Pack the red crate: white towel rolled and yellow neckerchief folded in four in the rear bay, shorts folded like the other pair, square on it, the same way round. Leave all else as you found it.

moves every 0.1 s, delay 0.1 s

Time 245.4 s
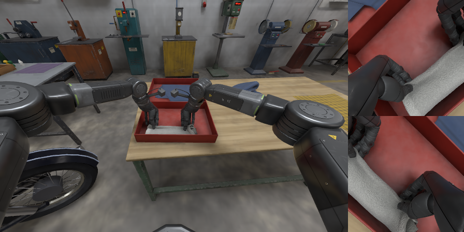C542 R514611352493587450478547585003t517535625i522553627m505553625r488546620l472549609e582553302 L475611354506587450477453415000t516460624i522445626m503446625r488452621l472450609e416540298

hold
R501498499504500500500 L500497498504500500500
R501496498507500500500e507493497 L500495498507500500500e494490497
R501494498509500500500 L499493498509500500500
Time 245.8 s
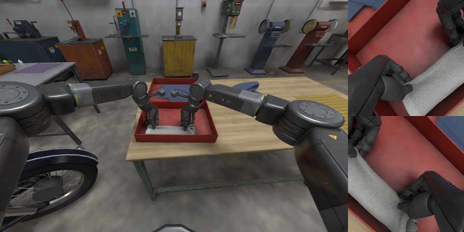C542 R514611352493587452478546586003t517535625i522553627m505553625r488546620l472549609e583553302 L475611354506587451477454414000t516460624i522445626m503446625r488452621l472450609e416540298

R500493498509500500500 L499493497508500500500
L500496498505500500500
L500498499
hold
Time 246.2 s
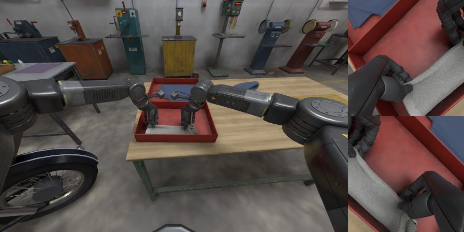C542 R514609352493592461478537590003t517535625i522554627m505553625r488546620l472549609e586550301 L475609354506592461477463410000t516460624i522444627m503446625r488452621l472450609e413535296

hold
hold
Ri498507501m499509499r501508500l499507500
Ri498508502l495515503
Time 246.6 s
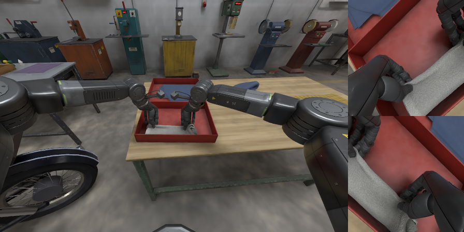C542 R514609352493592461478537590003t517536625i522554627m505554625r488547620l472549609e586550301 L475609354506592461477463410000t516460624i522444627m503446625r488452621l472450609e413535296

Rt504542475i498508501m499509499r501510501l496515503
Ri500508500m500510500r500512502l498516502
Ri500508499m500511499r500513502l499517500
Ri501508499m500511499r500513502l500517499
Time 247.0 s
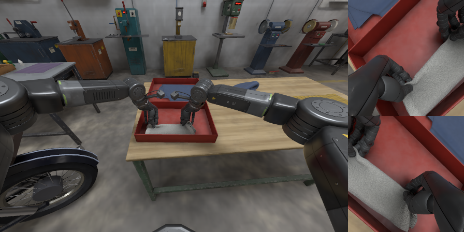C542 R514609352493592461478537590000t520565613i520582629m504576627r489562622l468570612e586550301 L475609354506592461477463410000t516460624i522444627m503446625r488452621l472450609e413535296

Ri501508498m500511498r499513501l502515497
Ri501508498m500508499r499513500l504512497
Ri500506498r499512499l505507497
Ri500500499r499512499
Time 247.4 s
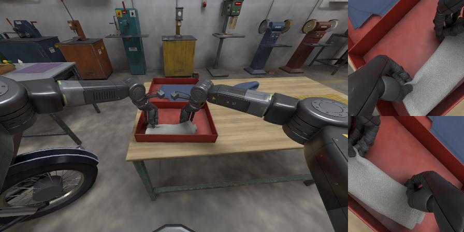C542 R514609352493592461478537590000t522579601i521594627m504589625r488579623l471588610e586550300 L475609354506592461477463410000t516460624i522444627m503446625r488452621l472450609e413535296

Ri500497499r500509499
Ri500496499
Ri500496500l499504499
hold
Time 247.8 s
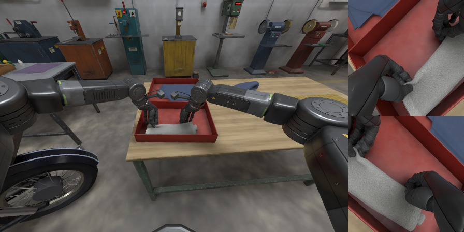C542 R514609352493592461478537590000t522580600i521591625m504590625r488590622l474588609e586550301 L475609354506592461477463410000t516460624i522444627m503446625r488452621l472450609e413535296

Li498511496m501495500r500492500l500494500
Li498492501m501491500r501492500l499492500
Li499492501m501491500r501492500l496485503
Li499492500m501490499r501489501l498484502
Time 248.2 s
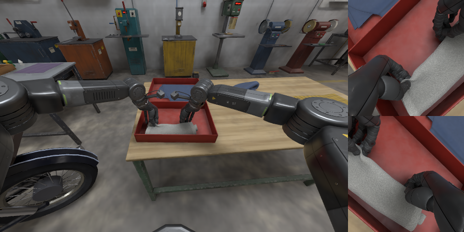C542 R514609352493592461478537590000t522579600i521590626m504590625r488590622l473592608e586550301 L475609354506592461477463410000t516445618i521431629m504434627r488445621l472444610e413535296

Li500492499m500490499r500489501l499484501
Lt504482486i500492499m500489500r500488501l500483499
Li500492498m500488499r500487501l502486498
Li500493498m500489499r499487500l504489498
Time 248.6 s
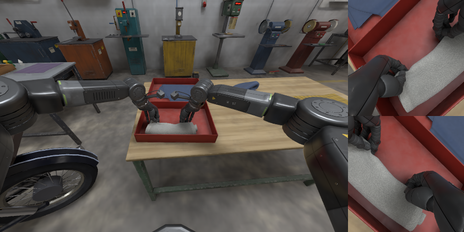C542 R514609352493592461478537590000t522579600i521590626m504590625r488590622l473592608e586550301 L475609354506592461477463410000t519426605i521414628m504420626r489431623l469421611e413535296

Li500497498r499487500l503493499
Li500500499r499487499
Lr500490499l500495499
Lr500494499
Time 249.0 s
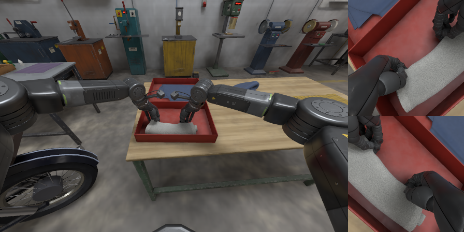C542 R514609352493592461478537590000t522579600i521590626m504590625r488590622l473592608e586550301 L475609354506592461477463410000t521421601i521410625m504411625r488414622l473412609e413535296

hold
hold
R500494499501500500500 L500495499501500500500
R500490499 L500490498
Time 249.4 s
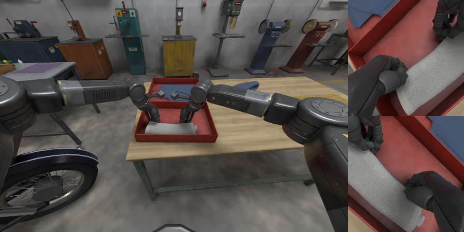C542 R514609352493592461478537590000t522579600i521590626m504590625r488590622l473592608e586550301 L475609354506592461477463410000t521421601i521410625m504411625r488410622l473410609e413535296

R500487499502500500500 L500487498502500500500
R501486498 L500486498
R503479499503500500500 L499479499503500500500
R505471499504500500500 L498470498504500500500
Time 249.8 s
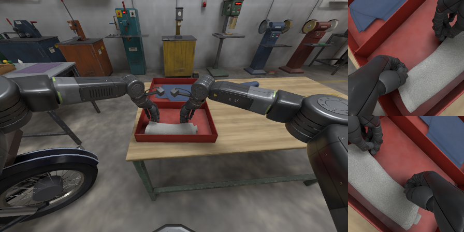C542 R514605352493593463478535591000t522579600i521590626m504590625r488590622l473592608e587548300 L475605354506593463477465409000t521421601i521410625m504411625r488410622l473410609e412533295

R506465499505500500500e504491498 L497465497505500500500e494482491
R506465499505500500500e506484495 L497465497505500500500e495482491
R507465500505500500500 L497465498505500500500e495483490
R507467500505500500500 L497467498504500500500
